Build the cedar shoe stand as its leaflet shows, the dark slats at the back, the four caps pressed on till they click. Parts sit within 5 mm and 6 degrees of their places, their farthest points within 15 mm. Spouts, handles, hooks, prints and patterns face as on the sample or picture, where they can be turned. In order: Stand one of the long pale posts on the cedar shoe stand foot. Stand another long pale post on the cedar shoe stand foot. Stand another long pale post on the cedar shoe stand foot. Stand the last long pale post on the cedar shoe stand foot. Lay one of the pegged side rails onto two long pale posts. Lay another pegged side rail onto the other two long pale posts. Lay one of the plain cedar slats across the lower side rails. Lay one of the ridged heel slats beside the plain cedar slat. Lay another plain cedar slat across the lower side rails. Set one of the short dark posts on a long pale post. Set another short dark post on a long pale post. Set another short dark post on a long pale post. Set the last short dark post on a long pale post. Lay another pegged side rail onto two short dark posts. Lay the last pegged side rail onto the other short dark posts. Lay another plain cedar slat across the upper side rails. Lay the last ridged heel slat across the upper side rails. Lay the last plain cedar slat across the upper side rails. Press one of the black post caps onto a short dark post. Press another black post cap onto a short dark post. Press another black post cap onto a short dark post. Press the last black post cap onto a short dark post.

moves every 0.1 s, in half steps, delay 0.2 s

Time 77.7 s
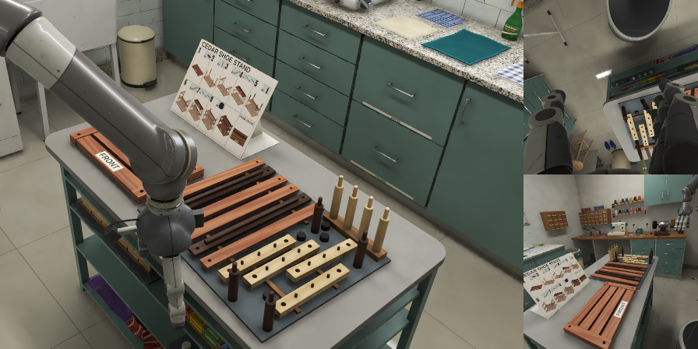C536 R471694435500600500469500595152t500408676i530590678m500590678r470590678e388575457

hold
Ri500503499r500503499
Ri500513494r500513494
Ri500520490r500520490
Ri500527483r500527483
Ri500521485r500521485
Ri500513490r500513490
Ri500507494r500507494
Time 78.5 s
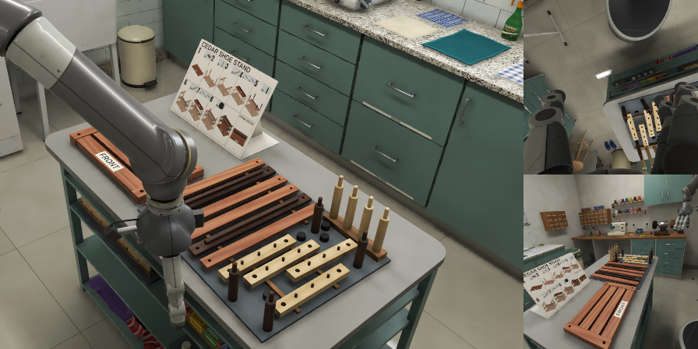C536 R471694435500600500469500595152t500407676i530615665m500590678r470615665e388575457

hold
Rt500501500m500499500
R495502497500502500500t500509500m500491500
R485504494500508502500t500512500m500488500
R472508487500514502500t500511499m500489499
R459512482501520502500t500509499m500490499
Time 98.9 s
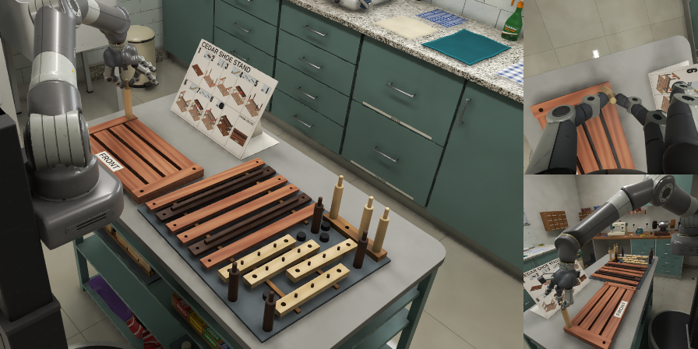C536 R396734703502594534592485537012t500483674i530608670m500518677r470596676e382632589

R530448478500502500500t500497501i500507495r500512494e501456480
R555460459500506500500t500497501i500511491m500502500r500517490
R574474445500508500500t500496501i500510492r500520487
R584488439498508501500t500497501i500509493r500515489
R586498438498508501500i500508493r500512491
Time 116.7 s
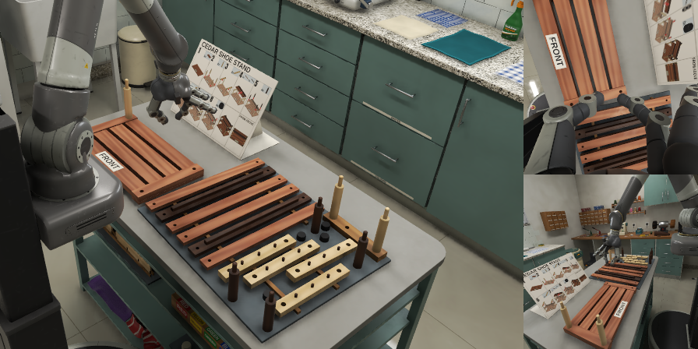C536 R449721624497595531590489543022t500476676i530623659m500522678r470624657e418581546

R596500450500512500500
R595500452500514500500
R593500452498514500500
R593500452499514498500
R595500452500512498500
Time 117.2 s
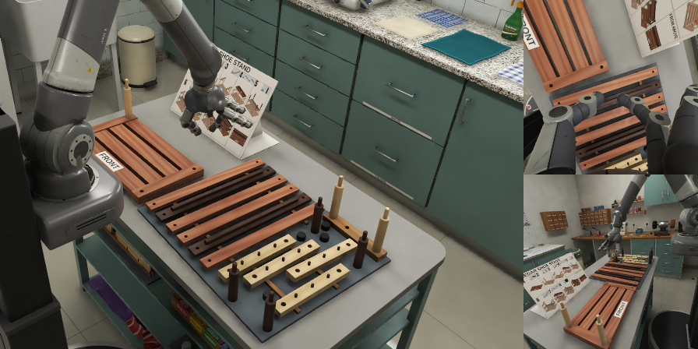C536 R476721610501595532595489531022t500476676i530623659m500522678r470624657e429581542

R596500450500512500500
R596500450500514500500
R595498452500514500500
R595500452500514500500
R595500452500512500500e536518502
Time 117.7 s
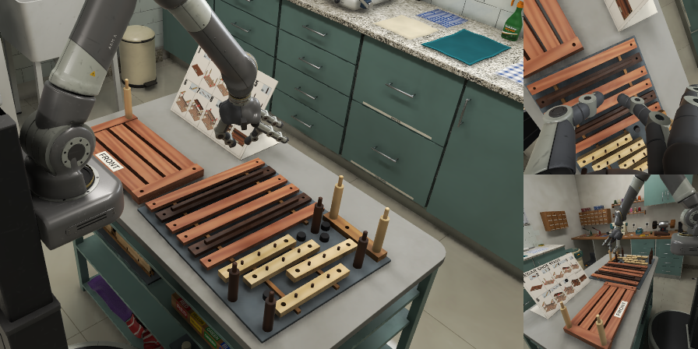C536 R505721595505595531598489517022t500476676i530623659m500522678r470624657e442584539

R595500452500512498500
R595498452499514498500
R596498450498514500500
R593500452500514500500
R593500452500514498500
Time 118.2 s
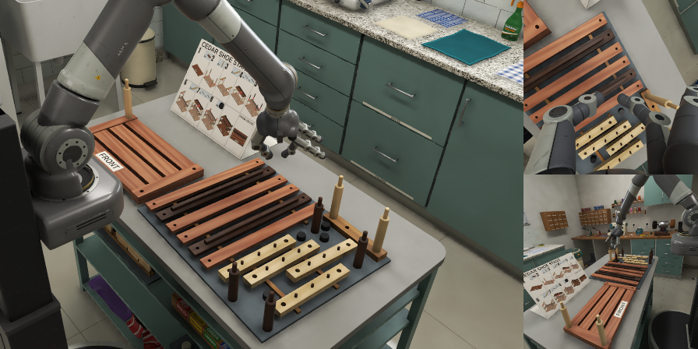C536 R529720583508595530599489506022t500476676i530623659m500522678r470624657e451589539

R595500452500512498500
R595500452500512498500
R595500452500514500500
R595498452500514500500
R593498452500514498500
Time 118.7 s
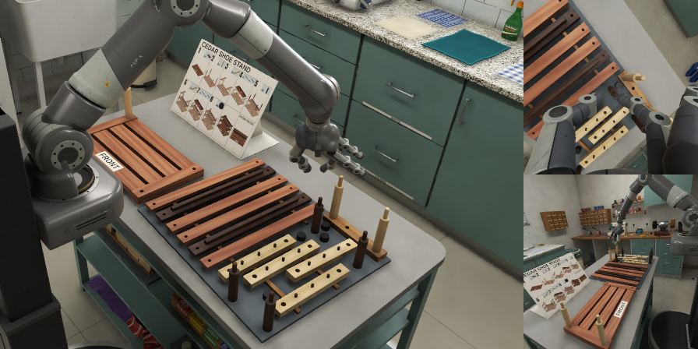C536 R556721569512595529599489494022t500476676i530623659m500522678r470624657e465598537

R593500452500514498500
R595500452500512498500
R595502452500512498500
R593504452500514498500
R586512456500512498500
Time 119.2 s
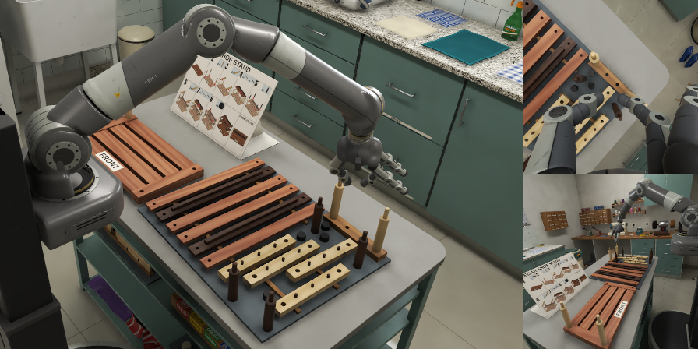C536 R582720556515595527598490482022t500476676i530623659m500522678r470624657e480613533

R574520464500510498500
R551526475500508498500
R525526487
R509514498
hold
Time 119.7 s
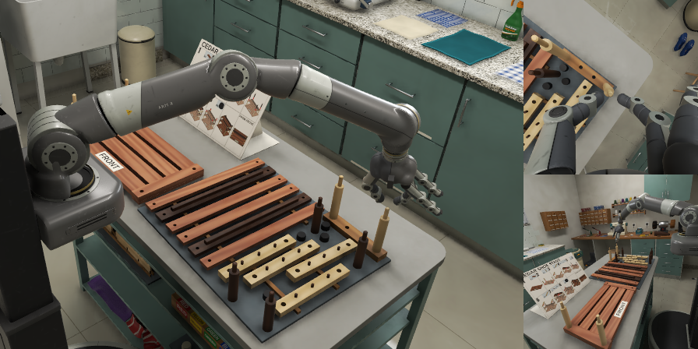C536 R601725546517595525596490473022t500476676i530623659m500522678r470624657e493634526

R500498500
hold
R500502500
R500512502
R500522502502500499500
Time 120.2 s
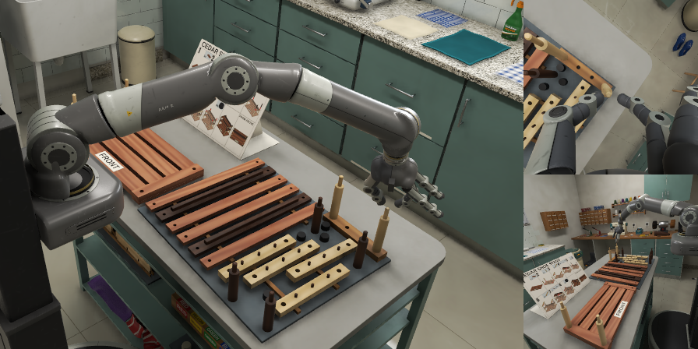C536 R602727546518595525596489473022t500476676i530623659m500522678r470624657e494635525

R500534500
R500540500
R500536502
R500526502
R500514500
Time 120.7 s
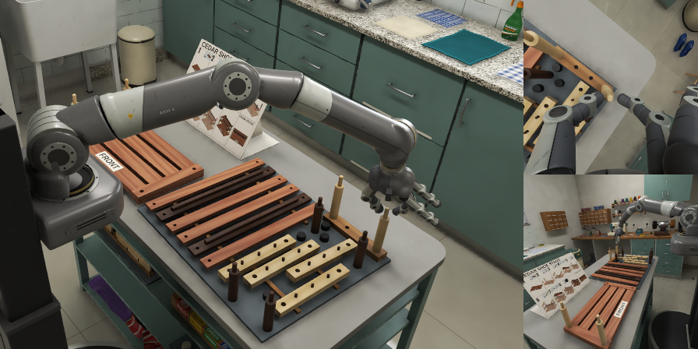C536 R602735546518595526596489473022t500476676i530623659m500522678r470624657e495638525

hold
hold
hold
Rt500505500i500502498m500496500
hold
Rt500505500m500496500
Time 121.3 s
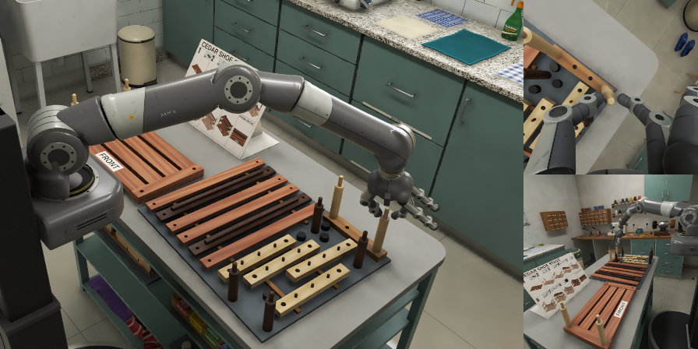C536 R602737546518595526596489473021t500477676i530623659m500521678r470624657e496640525

Rt500505500m500496500
Rt500505500m500496500
Rt500505500m500496500
Rt500501500m500499500
Rt500509496i500501499m500486494r500498501
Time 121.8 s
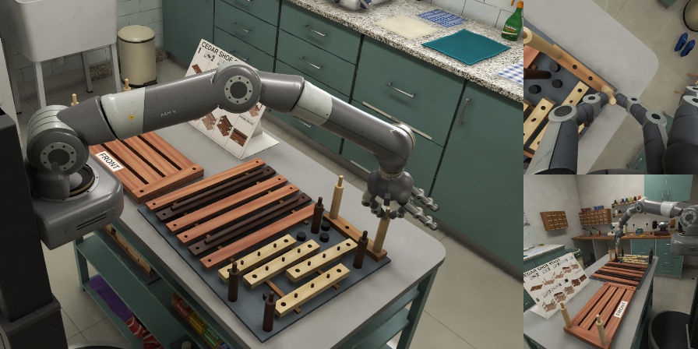C536 R602737546518595526596489473009t500484676i530622659m500516678r470624657e495640525

Rt500517492i500497502m500473487r500495505
Rt500523488i500493505m500466481r500493506
R500490500t500522489i500493506m500467482r500492506
R500476500t500522489i500495503m500466482r500492506
R498456500i500498502r500492506
R498436501i500496502r500492505
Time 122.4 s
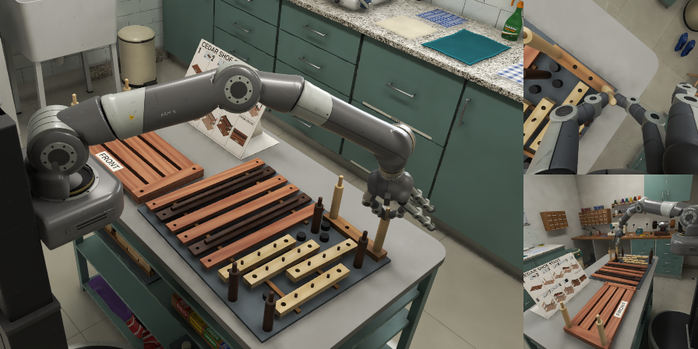C536 R602737546518595526596489473005t500485675i530612668m500514677r470617663e495640525

R488420506i500493504r500492505e483456512
R476410513500498502500i500493504r500493504
R460412523500494502500i500493504r500492504
R443422534500492500500
R431436541500492500500i500496502r500494503
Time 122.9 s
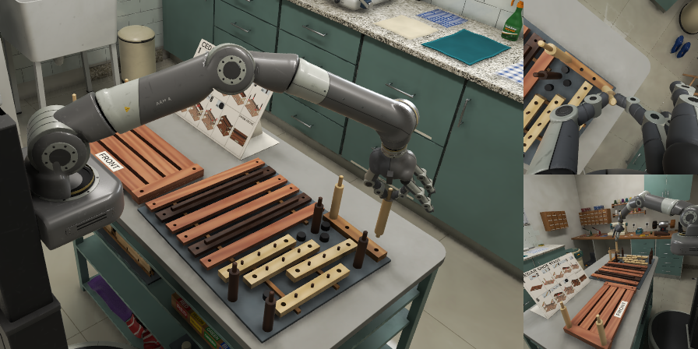C536 R599719547518595526596489473005t500485675i530604672m500514677r470605671e491629527

R421450547500490502500i500497501r500494502
R417466548498490501500
R414476550498490501500i500497501
R412484553500488502500
R411490555500488502500
